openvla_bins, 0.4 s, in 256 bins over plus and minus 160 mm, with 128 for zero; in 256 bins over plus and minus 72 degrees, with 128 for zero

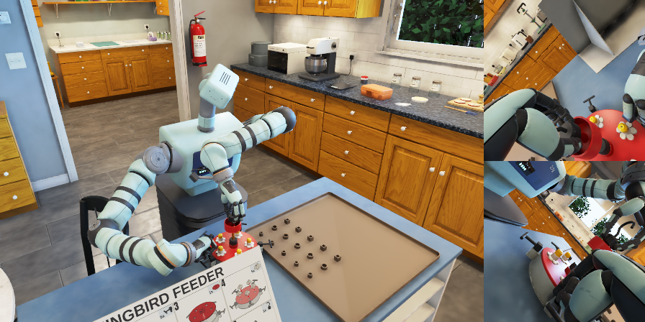R -97 290 1007, 29 66 69, 59 -69 41, 0, tips 18 37 68, 14 40 105, 5 37 63. L -28 170 1000, 1 89 45, -67 -33 66, 18, tips 13 -23 104, 19 -53 105, 5 -53 105. Base. Camera 752, -1 -89 -45

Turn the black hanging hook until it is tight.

128 128 128 128 128 128 0 128 128 128 128 128 128 128 128 128 127 128 128 129 157 142 8 128 128 128 128 128 128 128 128 128 128 128 128
